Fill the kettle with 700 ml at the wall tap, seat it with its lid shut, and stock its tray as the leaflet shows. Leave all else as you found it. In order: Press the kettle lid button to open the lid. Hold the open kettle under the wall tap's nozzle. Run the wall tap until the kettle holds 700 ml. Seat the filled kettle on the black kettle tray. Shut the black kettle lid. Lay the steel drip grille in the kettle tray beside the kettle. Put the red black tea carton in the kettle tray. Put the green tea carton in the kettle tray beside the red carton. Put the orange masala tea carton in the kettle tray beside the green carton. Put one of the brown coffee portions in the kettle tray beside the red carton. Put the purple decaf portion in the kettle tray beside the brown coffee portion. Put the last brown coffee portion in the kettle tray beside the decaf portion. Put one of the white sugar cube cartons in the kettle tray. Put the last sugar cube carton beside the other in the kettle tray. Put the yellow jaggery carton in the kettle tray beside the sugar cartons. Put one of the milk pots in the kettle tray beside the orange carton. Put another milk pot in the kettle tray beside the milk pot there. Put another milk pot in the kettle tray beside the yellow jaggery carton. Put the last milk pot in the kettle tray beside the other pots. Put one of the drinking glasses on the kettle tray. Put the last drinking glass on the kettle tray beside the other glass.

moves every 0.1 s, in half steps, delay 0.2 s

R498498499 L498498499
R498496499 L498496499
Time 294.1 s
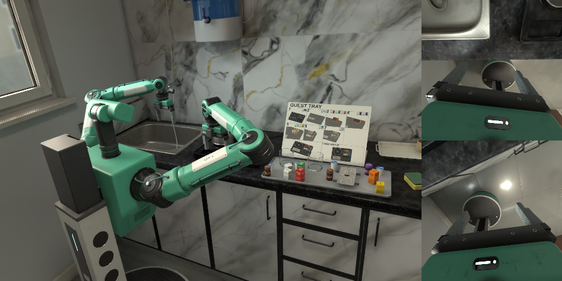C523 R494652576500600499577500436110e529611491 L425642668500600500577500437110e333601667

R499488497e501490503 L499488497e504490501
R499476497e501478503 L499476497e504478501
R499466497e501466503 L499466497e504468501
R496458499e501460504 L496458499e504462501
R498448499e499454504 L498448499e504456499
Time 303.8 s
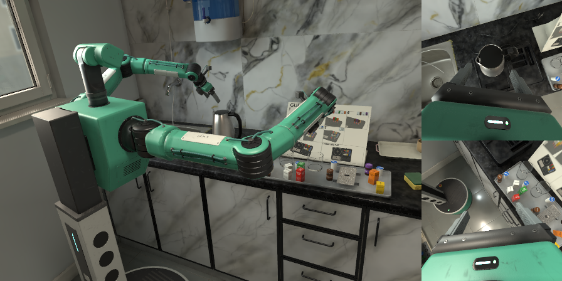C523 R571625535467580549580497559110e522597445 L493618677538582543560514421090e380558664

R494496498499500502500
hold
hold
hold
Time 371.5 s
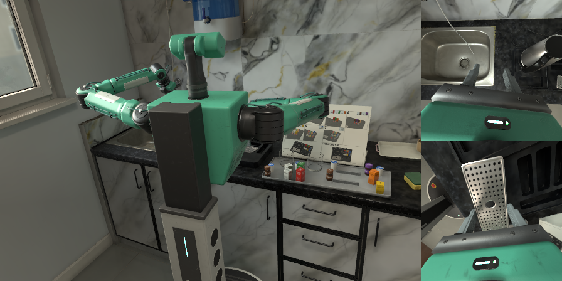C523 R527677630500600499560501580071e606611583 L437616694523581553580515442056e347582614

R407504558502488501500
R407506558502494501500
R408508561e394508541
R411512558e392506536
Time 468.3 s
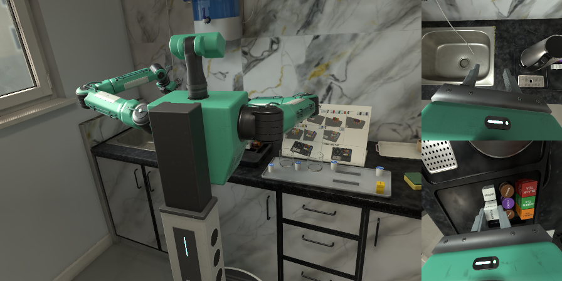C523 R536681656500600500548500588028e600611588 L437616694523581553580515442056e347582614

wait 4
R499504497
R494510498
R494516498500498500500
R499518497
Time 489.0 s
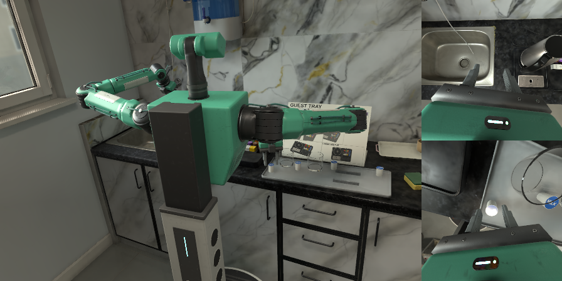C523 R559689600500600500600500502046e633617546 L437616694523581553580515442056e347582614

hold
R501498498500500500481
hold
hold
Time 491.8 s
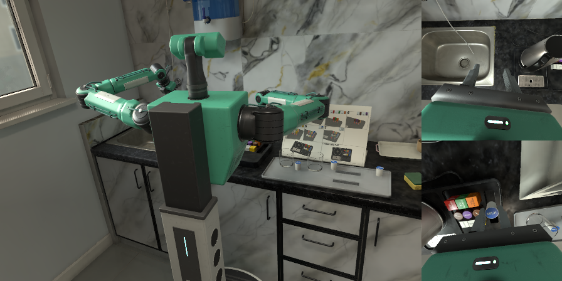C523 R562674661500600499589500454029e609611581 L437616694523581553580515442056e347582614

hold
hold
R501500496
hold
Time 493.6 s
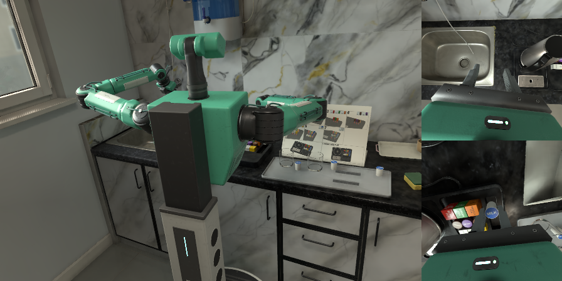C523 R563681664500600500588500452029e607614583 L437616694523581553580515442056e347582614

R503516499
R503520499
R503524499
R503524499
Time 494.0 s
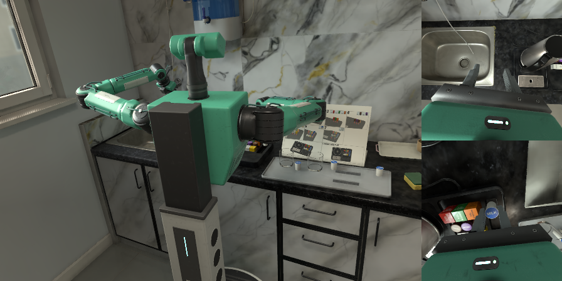C523 R563684665500600500588500452029e606616583 L437616694523581553580515442056e347582614

R501522498
R501516498
R501508498
R503502499
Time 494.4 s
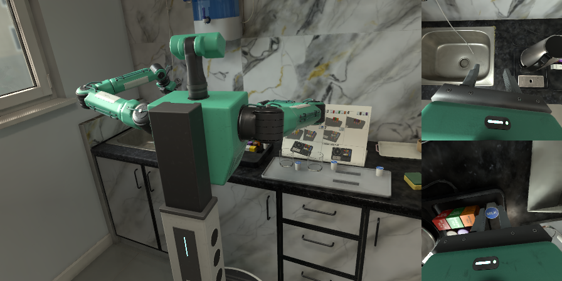C523 R563689665500600500588500452029e605618583 L437616694523581553580515442056e347582614

hold
hold
hold
R501502498500502500505
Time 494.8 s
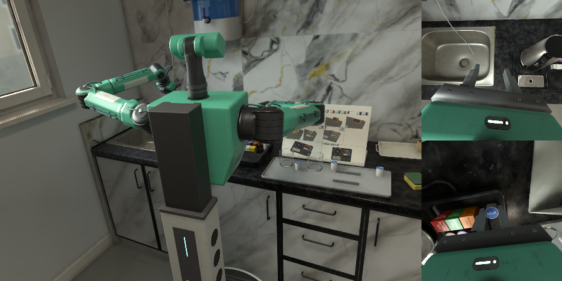C523 R563690665500600500588500452029e605619583 L437615694523581553580515442056e347582614

hold
R501500498500500500500
hold
R501486496
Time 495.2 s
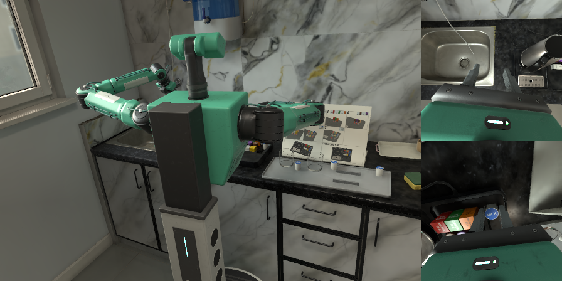C523 R563691665500600500587500451034e604619583 L437616695523581553580515442056e348582614

R501466496
R503440492e508470501
R505416485500498500500e520454492
R515418463500494500500
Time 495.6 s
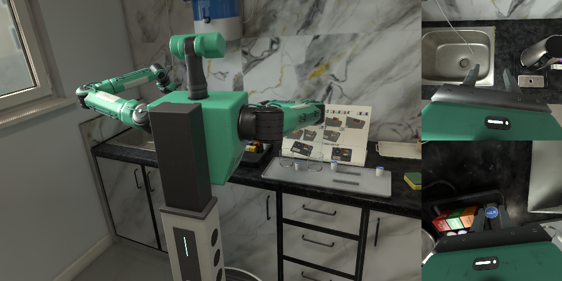C523 R563688665500600500588500452034e605618583 L437616694523581553580515442056e347582614

R531442432500490500500
R543470409500488500500
R546488400500486500500
R548496396499484502512
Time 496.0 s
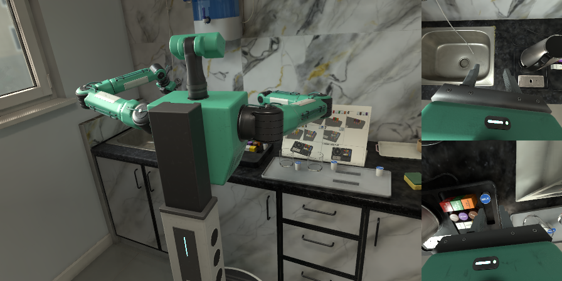C523 R565674660500600500589500454034e613610577 L437616695523581553580515442056e347582614

R545500397497484501500e560492415
R545500397498484499500
R545498397498484499500
R546500395500484500500
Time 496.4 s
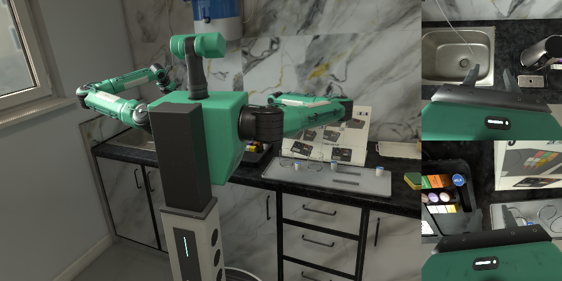C523 R576671637500600500594500465046e627609560 L437615694523581553580515442056e347582614

R548500396499486502500
R547502398497486501500
R544504401498484499500
R535512419498488499500
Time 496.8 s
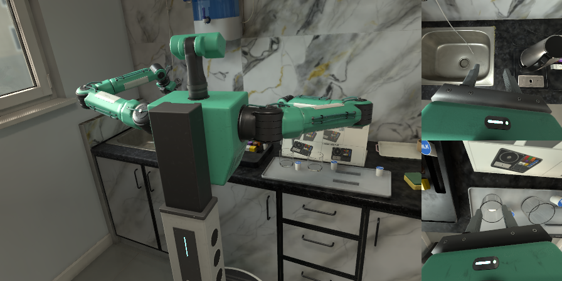C523 R585671616500600501597500476046e637608539 L437615694523581553580515442056e347582614

R523526449500492500500e510498448
R511528476
hold
hold
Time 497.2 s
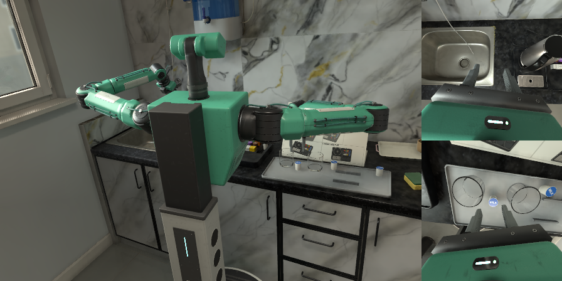C523 R592674600500600500599500484046e641607522 L438615694523581553580515442056e347582614

R499498497
hold
hold
hold
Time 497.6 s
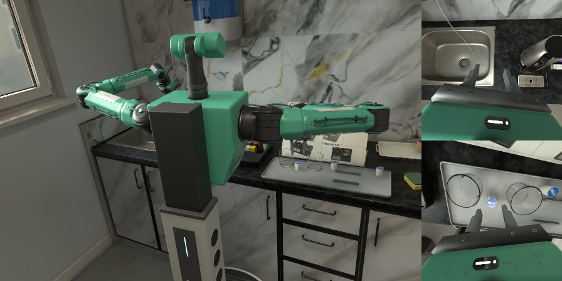C523 R593676600500600500599500485046e642607521 L438616695523581553580515442056e348582614

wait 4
R498498499
hold
hold
hold
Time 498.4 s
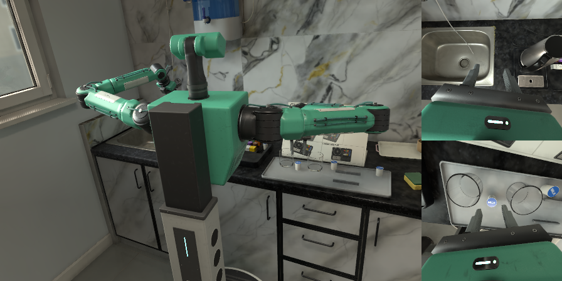C523 R593676599500600500599500485046e642607521 L438615694523581553580515442056e348582614

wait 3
R501516498
R501536498
R501552498
R501556498
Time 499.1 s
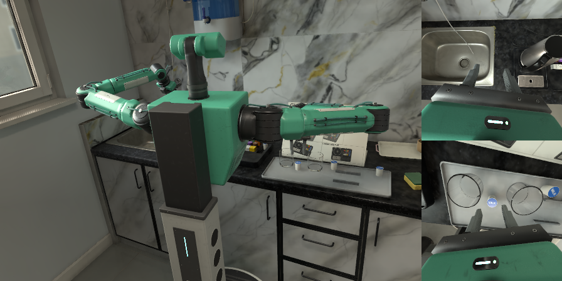C523 R593677600500600500599500485046e642608522 L437615694523581553580515442056e348582614

R501548498
R501538498500500500500
R499522497
hold
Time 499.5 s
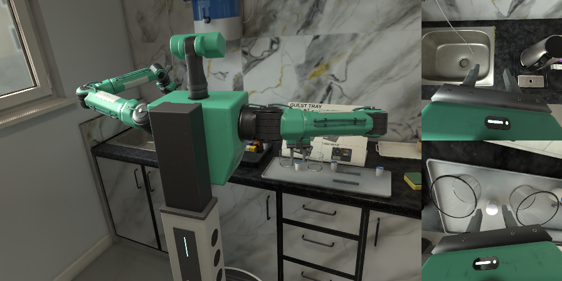C523 R593688600500600500599500485046e641612523 L438615694523581553580515442056e348582614

hold
R501498498500500500481
R501498498
hold
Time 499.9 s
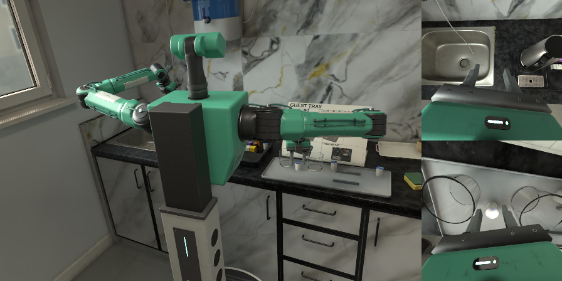C523 R593691599500600500599500485046e641613523 L438615694523581553580515442056e348582614

hold
hold
R501498498500500500497
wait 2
R499478497
R499454497
R501424498e506466494
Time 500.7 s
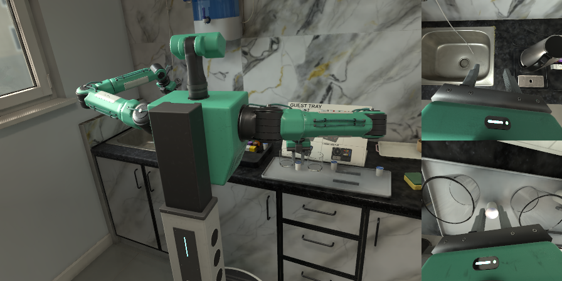C523 R593691599500600500599500485029e641613523 L438615694523581553580515442056e347582614

R498406499
R491400514500502500500
R480412533500506500500
R464442559500510500500
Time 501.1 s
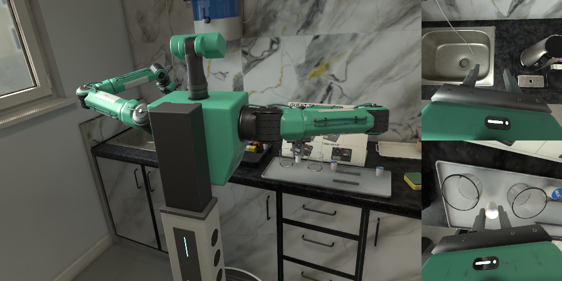C523 R593677600500600500599500485029e642608522 L438616694523581553580515442056e348582614

R450474580500514500500
R444496591500516500500e468502607
R446504591500516500500e459504609
R447508589500516500500e455506603
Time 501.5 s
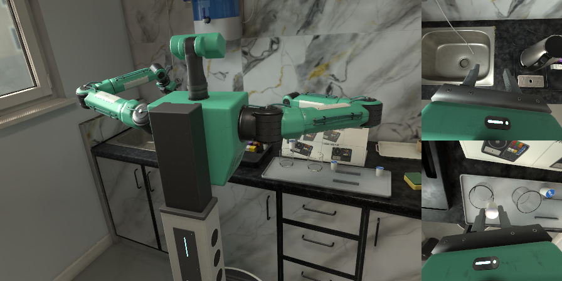C523 R587665608500600500598500480029e639605535 L438615694523581553580515442056e348582614

R445508589502516501500
R445506589502516501500
R447508589502516501500
R447508589502516501500
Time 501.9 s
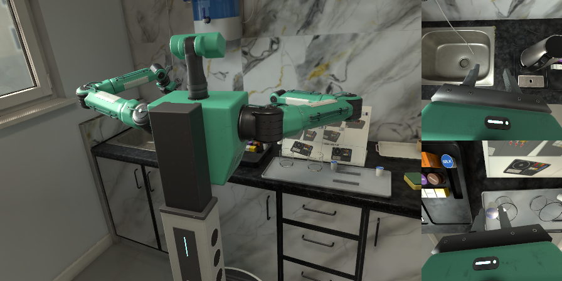C523 R575666631500600499594500467029e630606556 L437616694523581553580515442056e347582614

R447512587502516501500
R457534574503512499500e438516565
R467556556503510499500e446524551
R484562528
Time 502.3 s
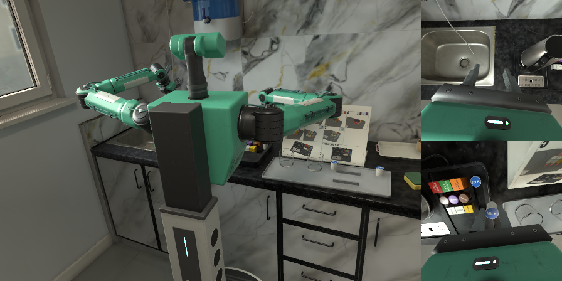C523 R563668650500600499590500456029e617608574 L437616695523581553580515442056e347582614

R497552508
R503530497
R501510496500500500500
R501498498
